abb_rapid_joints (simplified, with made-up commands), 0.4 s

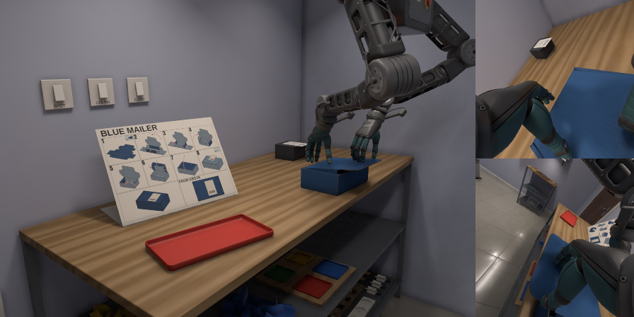R joints -48 26 -33 120 22 -40 -56, 61 -49 891, 1 0 -100, 18 98 0, 69, tips 15 5 125, 20 89 125, 4 90 125, -12 90 122. L joints -32 13 -36 112 -11 -51 3, 204 33 876, -13 10 -99, -80 59 16, 96, tips 16 12 123, 21 -106 124, 4 -106 125, -13 -107 122. Torso joints 592. Base. Camera -392 1246 1194, 62 -75 -23, -77 -63 -2
T_ROB_R: MoveAbsJ [-48.3,26.1,-32.9,120.0,22.5,-40.4,-55.7], v10, fine, tool0;
T_ROB_R: g_MoveTo 69.3;
T_ROB_R: Set_thumb [15.1,4.8,124.5];
T_ROB_R: Set_index [20.3,88.7,125.5];
T_ROB_R: Set_middle [3.9,89.6,125.0];
T_ROB_R: Set_ring [-12.3,90.1,121.6];
T_ROB_L: MoveAbsJ [-32.1,12.8,-35.8,112.3,-10.8,-51.4,2.7], v10, fine, tool0;
T_ROB_L: g_MoveTo 96.0;
T_ROB_L: Set_thumb [15.5,11.6,123.2];
T_ROB_L: Set_index [21.1,-105.6,124.2];
T_ROB_L: Set_middle [3.7,-105.9,125.2];
T_ROB_L: Set_ring [-12.6,-107.0,121.6];
Set_torso [592.3];
Set_base [0.0,0.0,0.0];

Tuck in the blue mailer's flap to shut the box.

T_ROB_R: MoveAbsJ [-56.3,23.9,-35.7,118.0,13.8,-33.4,-55.3], v200, fine, tool0;
T_ROB_R: g_MoveTo 69.6;
T_ROB_R: Set_thumb [15.1,4.7,124.5];
T_ROB_R: Set_index [21.3,89.7,125.5];
T_ROB_R: Set_middle [3.9,89.7,125.0];
T_ROB_L: MoveAbsJ [-32.5,12.4,-35.9,109.7,-12.0,-48.6,3.4], v40, fine, tool0;
T_ROB_L: Set_thumb [15.6,11.9,123.4];
T_ROB_L: Set_index [21.1,-105.6,124.4];
T_ROB_L: Set_middle [3.7,-106.1,125.2];
T_ROB_L: Set_ring [-12.6,-106.3,121.7];
Set_base [-0.1,0.2,0.0];
